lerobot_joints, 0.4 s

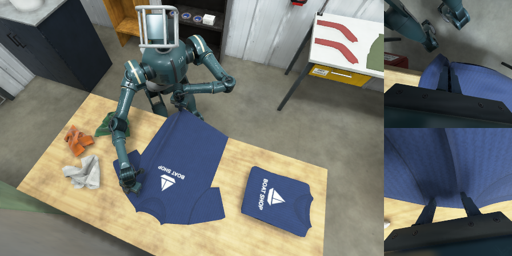R joints 65 44 -46 47 -133 85 -132, 597 -527 817, 16 -23 -96, 80 59 0, 59. L joints 82 7 -89 120 84 -94 63, 257 -37 854, -1 0 -100, 77 64 -1, 4. Torso joints 309. Base. Camera 934 -297 1936, -42 21 -88, 49 87 -3
{"right_j1.pos": 65.0, "right_j2.pos": 43.9, "right_j3.pos": -45.7, "right_j4.pos": 46.7, "right_j5.pos": -133.0, "right_j6.pos": 85.0, "right_j7.pos": -132.3, "right_grip.pos": 54, "left_j1.pos": 82.0, "left_j2.pos": 7.0, "left_j3.pos": -88.5, "left_j4.pos": 120.5, "left_j5.pos": 83.6, "left_j6.pos": -94.0, "left_j7.pos": 62.9, "left_grip.pos": 3, "t1.pos": 308.7, "forward.pos": 0.0, "left.pos": 0.0, "turn_left.pos": 0.0}

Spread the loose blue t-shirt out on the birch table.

{"right_j1.pos": 64.6, "right_j2.pos": 43.7, "right_j3.pos": -45.9, "right_j4.pos": 46.3, "right_j5.pos": -132.9, "right_j6.pos": 84.2, "right_j7.pos": -132.3, "right_grip.pos": 54, "left_j1.pos": 82.0, "left_j2.pos": 7.0, "left_j3.pos": -88.5, "left_j4.pos": 120.3, "left_j5.pos": 83.7, "left_j6.pos": -94.0, "left_j7.pos": 62.8, "left_grip.pos": 0, "t1.pos": 308.5, "forward.pos": 0.1, "left.pos": -0.2, "turn_left.pos": 0.0}
